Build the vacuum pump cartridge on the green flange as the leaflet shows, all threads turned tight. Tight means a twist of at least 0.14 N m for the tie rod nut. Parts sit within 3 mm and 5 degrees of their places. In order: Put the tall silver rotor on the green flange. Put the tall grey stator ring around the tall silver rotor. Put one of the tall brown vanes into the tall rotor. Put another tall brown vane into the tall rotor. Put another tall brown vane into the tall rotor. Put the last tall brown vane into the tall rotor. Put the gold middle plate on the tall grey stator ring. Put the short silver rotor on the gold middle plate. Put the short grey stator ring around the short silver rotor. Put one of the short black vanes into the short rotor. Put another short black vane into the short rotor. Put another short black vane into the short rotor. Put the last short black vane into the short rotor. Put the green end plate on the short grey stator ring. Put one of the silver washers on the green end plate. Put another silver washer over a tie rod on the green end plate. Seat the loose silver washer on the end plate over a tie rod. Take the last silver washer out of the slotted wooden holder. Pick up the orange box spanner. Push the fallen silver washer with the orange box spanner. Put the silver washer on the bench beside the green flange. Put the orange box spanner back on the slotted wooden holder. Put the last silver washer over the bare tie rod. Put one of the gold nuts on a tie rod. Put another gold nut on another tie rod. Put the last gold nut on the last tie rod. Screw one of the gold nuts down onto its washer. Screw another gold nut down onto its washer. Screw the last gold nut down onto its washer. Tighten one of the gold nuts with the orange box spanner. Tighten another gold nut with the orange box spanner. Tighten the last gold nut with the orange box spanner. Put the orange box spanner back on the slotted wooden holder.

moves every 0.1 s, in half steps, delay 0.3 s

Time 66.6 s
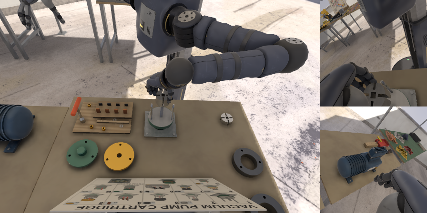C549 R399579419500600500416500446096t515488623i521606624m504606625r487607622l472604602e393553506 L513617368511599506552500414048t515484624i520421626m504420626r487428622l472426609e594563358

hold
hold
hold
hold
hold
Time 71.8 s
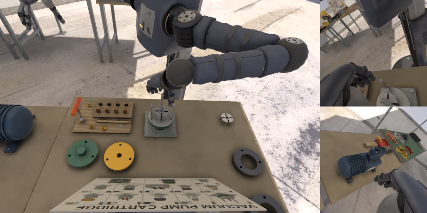C549 R399579419500600500416500446096t515488623i521606624m504606625r487607622l472604602e393554506 L514617368509600505551500414068t515494625i521412625m503411626r487412621l473410609e595563359

hold
L500502500
hold
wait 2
L500482500
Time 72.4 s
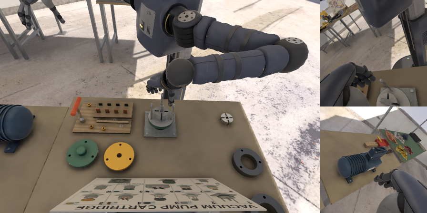C549 R399579419500600500416500446096t515488623i521606624m504606625r487607622l472604602e393554506 L514617368509599505551500414068t515494625i521412625m503411626r487412621l473410609e595563359

L500464500
L500454500
L500450500
L500458500
L500470500e499510496
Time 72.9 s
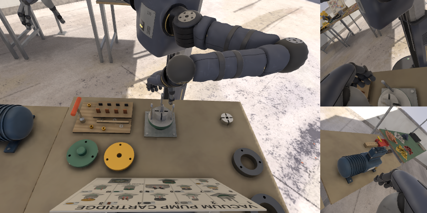C549 R399579419500600500416500446096t515488623i521606624m504606625r487607622l472604602e393554506 L514611368509600505551500414068t515494625i521412625m503411626r487412621l473410609e595563359

L500484500
hold
hold
hold
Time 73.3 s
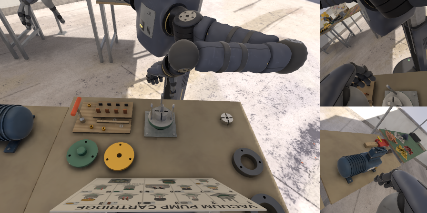C549 R399579419500600500416500446096t515488623i521606624m504606625r487607622l472604602e393553506 L514604368509600505551500414068t515494625i521412625m503411626r487412621l473410609e595565358

B500500504
B500500518
R502500499 B500500537
L504500499 B500500553
B500500559
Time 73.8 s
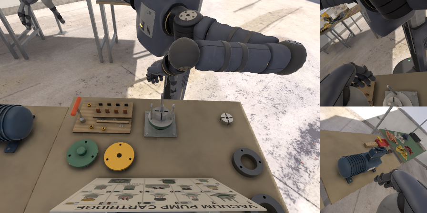C549 R400579417500600500417500445096t515488623i521606624m504606625r487607622l472604602e392553504 L516604368509599505552500415068t515494625i521412625m503411626r487412621l473410609e597565360

R503498498 B500500556
B500500545
R497500502 L497500502 B500500528
hold
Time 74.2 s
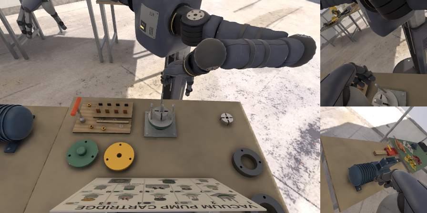C549 R411579398500600500427500432096t515488623i521606624m504606625r487607622l472604602e388553482 L534604369507599507566500425068t515494625i521412625m503411626r487412621l473410609e614565375

R495500503 L496500501
hold
hold
hold
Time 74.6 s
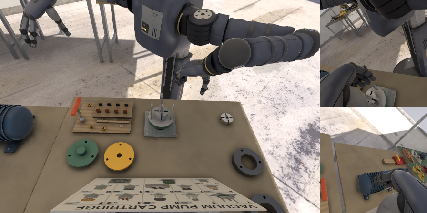C549 R415579392500600500431500428096t515488623i521606624m504606625r487607622l472604602e388553475 L538604370507600507570500428068t515494625i521412625m503411626r487412621l473410609e619565380

hold
Lt500501500i500499501
Lt500505500i500493501m501497500r500498500l500499500
Lt500512500i500487500m501490500r500493501l500496499
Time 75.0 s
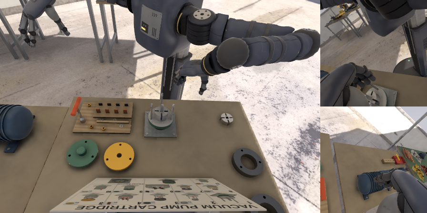C549 R414579393500600500430500428096t515488623i521606624m504606625r487607622l472604602e388553476 L538604370507599507570500428068t515494625i521412625m503411626r487412621l473410609e619565380

Lt500515499i500487499m500485500r500488501l499491497
Lt500512498i500491498m500486499r500486500l499489495
Li500495498r500489499l500492496
Ll500494496
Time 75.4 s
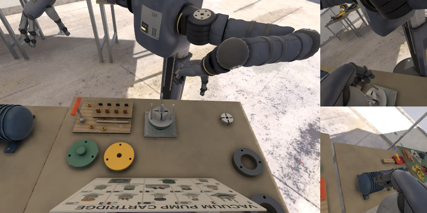C549 R414579393500600500430500428096t515488623i521606624m504606625r487607622l472604602e388553476 L538604370507599507570500428091t515506625i521399625m504402626r487404622l472405607e619565379

hold
Li500496499
hold
hold
hold
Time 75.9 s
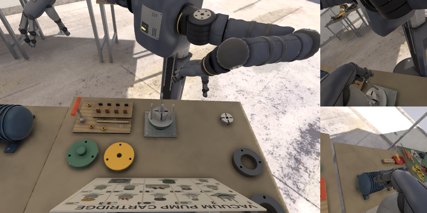C549 R414579393500600500430500428096t515488623i521606624m504606625r487607622l472604602e388553476 L538604370507599507570500428096t515512623i521397625m504394625r487394621l473399604e619565380

L514506485500492500500t500496501i500504501m500502500r500502500l499502501
L529512468498482501500t500484501i500513501m500511500r500510500l500510504
L541518453498472501500t500483501i500515501m500513500r500512500l500512505
L550524442498468501500t500486500i500511500m500513500r500512500l500512502
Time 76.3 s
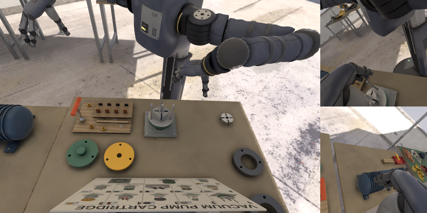C549 R414579393500600500430500428096t515488623i521606624m504606625r487607622l472604602e388553476 L538604369507599507570500429096t515512623i521394624m504394625r487394621l473399604e619564381

L561530430498462501500t500487500i500511500m500512500r500512500l499511500
L567532421498456501500t500485500i500511500m500512500r500512500l500509499
L571534416497452499500t500492500i500511500m500512500r500512500l500503500
L573534415497452499500t500496500i500506500m500511500r500512500l500503500
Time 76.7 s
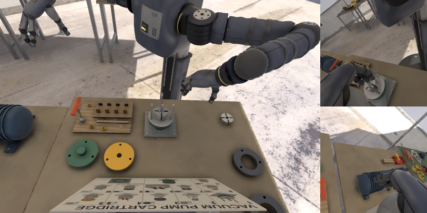C549 R414579393500600500431500428096t515488623i521606624m504606625r487607622l472604602e388553476 L548609358504600507584500446069t515494624i521411626m504409625r487408622l473416610e623562390

L570534414496452501500t500498500i500505500m500505500r500505500l500502500
L565536410496452501500i500504500m500504500r500504500
L560536406496452498500t500498500m500501500
L553534404496452498500t501488498i500507498m500504499
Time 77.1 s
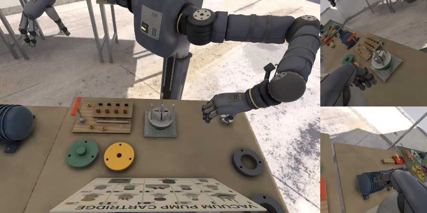C549 R414579393500600500430500428096t515488623i521606624m504606625r487607622l472604602e388553476 L563616339501600508598500479045t515483624i521423626m504424625r487423622l473423609e624561395

L545534399496452498500t500497500i500502500m500501500
L539534396496452498500t500502500i500499500
L535536394494452499500
L532536394494452499500
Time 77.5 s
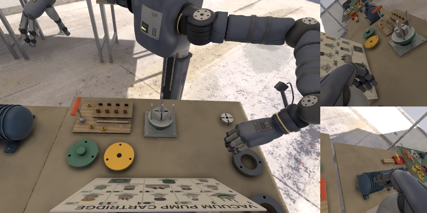C549 R414579393500600500430500428096t515488623i521606624m504606625r487607622l472604602e388553476 L577624318499600505599500516033t515476623i521429625m504427625r487425622l473424609e623562389

L529534393496452498500
L527534394497452499500
L523536402496454498500
L519538414496456498500
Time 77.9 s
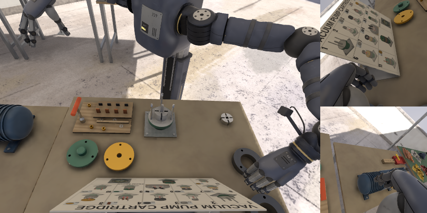C549 R414579393500600500430500428096t515488623i521606624m504606625r487607622l472604602e388553476 L586633292499600503584499554039t515480624i521427625m504426625r487425622l473424609e618566377

L512542436496462498500
L506544455497468499500
L502542474499476498500
L499534488499484498500
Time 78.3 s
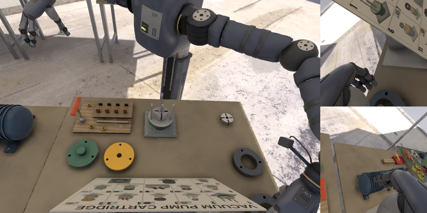C549 R414579393500600500430500428096t515488623i521606624m504606625r487607622l472604602e388553476 L592642274499600501562500578039t515480624i521427625m504426625r487425622l473424609e611570366

L498518497
L497504499
hold
hold
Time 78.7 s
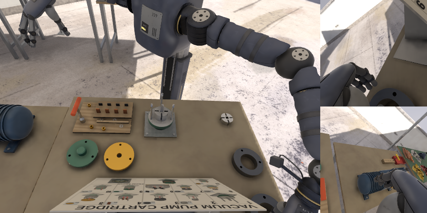C549 R414579393500600500430500428096t515488623i521606624m504606625r487607622l472604602e388553476 L592649271500600501552499586039t515480624i521427625m504426625r487425622l473424609e608572363

hold
L497514499500498500500
L497528499
L497536499
L499536498
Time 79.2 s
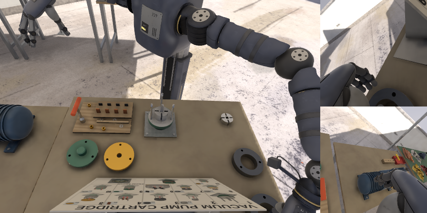C549 R414579393500600500430500428096t515488623i521606624m504606625r487607622l472604602e388553476 L592649270500600500551500586039t515480624i521427625m504426625r487425622l473424609e608572363

L500530500
L501522502
L501512502
hold
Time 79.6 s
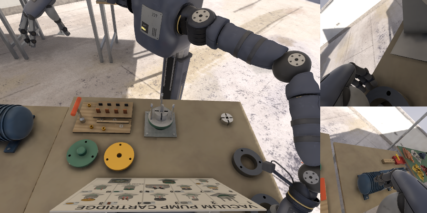C549 R414579393500600500430500428096t515488623i521606624m504606625r487607622l472604602e388553476 L591658270500600500551500586039t515480624i521427625m504426625r487425622l473424609e605574360

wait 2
Lt500496500i500504500m500504500r500505500l500505500
hold
Li500504500m500505500r500505500l500505500
Lt500497500i500504500m500504500r500505500l500505500
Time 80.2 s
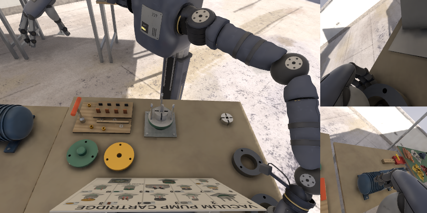C549 R414579393500600500430500428096t515488623i521606624m504606625r487607622l472604602e388553476 L592659270500600500551500586039t515480624i521427625m504426625r487425622l473424609e605575360

Lt500497500i500504500m500504500r500505500l500505500
Li500504500m500505500r500505500l500505500
Lt500497500i500504500m500504500r500505500l500505500
Lt500497500i500504500m500505500r500505500l500505500
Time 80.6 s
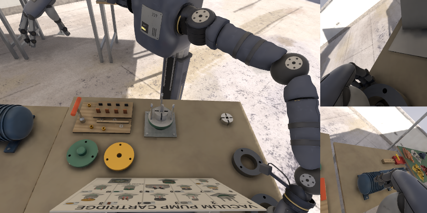C549 R414579393500600500430500428096t515488623i521606624m504606625r487607622l472604602e388553476 L592659270500600500551500586029t515476624i521432625m504432625r487433622l472431609e605575360

Lt500497500i500504500m500505500r500505500l500505500
Lt500497500i501500500m500499500r500505500l500505500
Lt500496501i500499500m500499500r500505500l500505500
Li500499500r500505500l500505500
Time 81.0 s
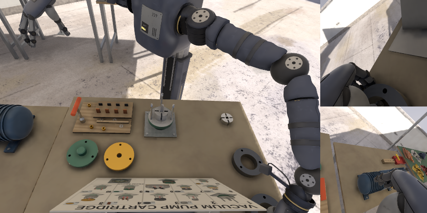C549 R414579393500600500430500428096t515488623i521606624m504606625r487607622l472604602e388553476 L592659270500600500551500586020t515472624i521437625m504438626r487440622l472438609e605575360

Lt500495500r500500499l500505500
Lt500492498i500504499m500503499l500498500
Lt502477491i500513496m500507497
Lt504466483i499519492m500511495r501506498
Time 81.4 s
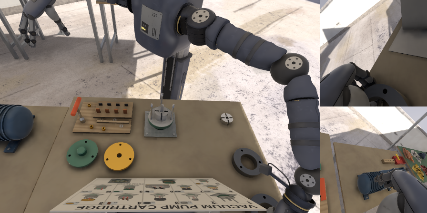C549 R414579393500600500430500428096t515488623i521606624m504606625r487607622l472604602e388553476 L592659270500600500551500586018t515469625i521436626m504436626r487442623l472444609e605575360

Lt503473488i499515494m500509496r501505498
Lt504471487i499517494m500510496
Lt505468485i499519493m501511496r501505498
Lt505464482i499521492m501512496l500501500
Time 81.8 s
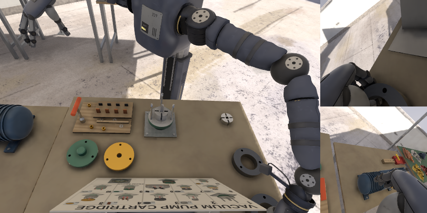C549 R414579393500600500430500428096t515488623i521606624m504606625r487607622l472604602e388553476 L592659270500600500551500586013t515466624i521438625m504438625r488442621l472441609e605575360

Lt506462480i499522491m501512495
hold
L500498500500494500500
L501498502500484500500
L502498503500472500500
L505498504500462500500
L508498504500458500500
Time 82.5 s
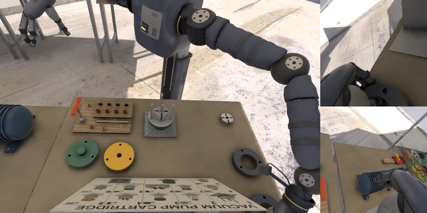C549 R414579393500600500430500428096t515488623i521606624m504606625r487607622l472604602e388553476 L592659270500600500547500589013t514466624i522439625m504438625r488441621l472442609e605574360

L509498506500456500500
L510498508500456500500t511462480i498519492m500514494r501509496
L507498507500454500500
L507498507502454499500t514462480l501502499
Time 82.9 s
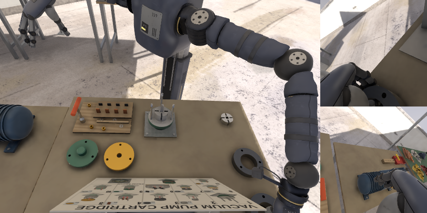C549 R414579393500600500430500428096t515488623i521606624m504606625r487607622l472604602e388553476 L593659270500600500519500598013t510466624i522440625m504436625r487438622l472442609e607571362

L508498509503454501500
L512498511501450502500t517461480i499517493r501510496
L515498512500450500500
L517496515499452498500
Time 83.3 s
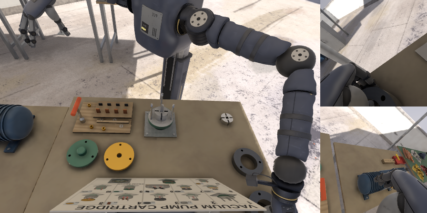C549 R414579393500600500431500428096t515488623i521606624m504606625r487607622l472604602e388553476 L595659272499600501483499599013t509466623i521441625m504437625r487437622l472441609e608570363

L516496516500454500500t517461479r501508497l500501500
L516496516500456500500
L513496515502462499500
L512496514502466499500
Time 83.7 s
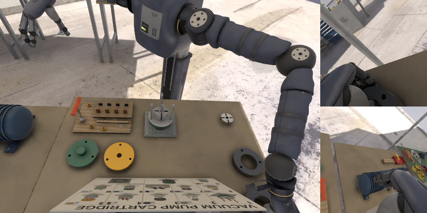C549 R414579393500600500431500428096t515488623i521606624m504606625r487607622l472604602e388553476 L598659274499600500455500589013t510466624i521440625m504437625r487438621l472442609e608570363

L508498512500472500500t517461479i499519492r500507498l501500500
L506498508500482500500
L502496506502490499500
L499496503502494499500t518461478l500501500
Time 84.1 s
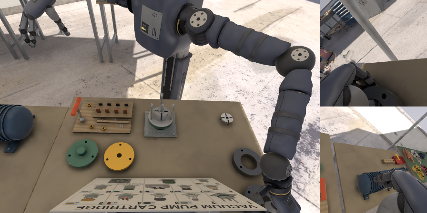C549 R414579393500600500430500428096t515488623i521606624m504606625r487607622l472604602e388553476 L600659277500600500435500576013t511466624i521440625m504437625r487438621l472443609e607570362

L498498501500496500500
hold
hold
hold
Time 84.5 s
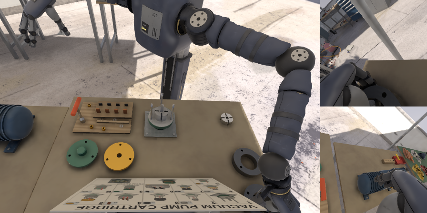C549 R414579393500600500431500428096t515488623i521606624m504606625r487607622l472604602e388553476 L601659278500600500432500573013t512466624i521440625m504437625r487439621l473443609e607570362

Lt514467485i499517494m501511496l500499500
Lt506487496i499507498m500504498r500501500
Lt499501500i500499500m500499500r500499500
Lt499502500i500498500m500498500r500497500l500498500
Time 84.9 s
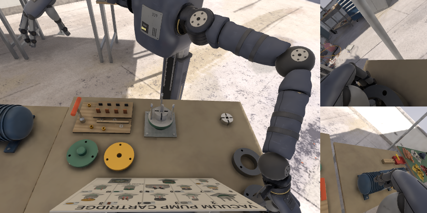C549 R414579393500600500431500428096t515488623i521606624m504606625r487607622l472604602e388553476 L601659278500600500432500573013t514466624i521439625m504437625r487441621l473443609e607570362

Lt500503500i500497500m500497500r500496500l500497500
Lt500503500i500497500m500496500r500495500l500496500
Lt501512500i500490500m500489500r500489500l500485500
Lt501511500m500491500r500490500
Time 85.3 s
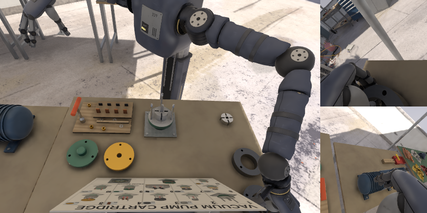C549 R414579393500600500430500428096t515488623i521606624m504606625r487607622l472604602e388553476 L601659277500600500431500573019t513469624i521436626m504435625r487438621l472441609e607570362

Lt502507500m500496500l500489500
Ll500495500
Lr501499500l500497500
hold
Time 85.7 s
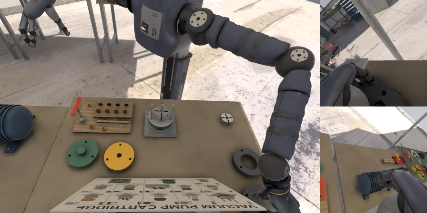C549 R414579393500600500430500428096t515488623i521606624m504606625r487607622l472604602e388553476 L601659277500600500431500573039t514480624i521427626m504425625r487427621l472426609e607570362

hold
L500498500
hold
L500494500
L498490501
L498484501
L501478502
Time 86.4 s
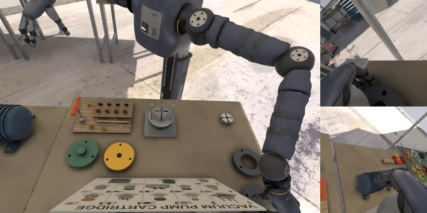C549 R414579393500600500430500428096t515488623i521606624m504606625r487607622l472604602e388553476 L601658277500600500431500573039t515480624i521426626m504426625r488426621l472424609e607570362

L503470501
L500464500
L498474501
hold
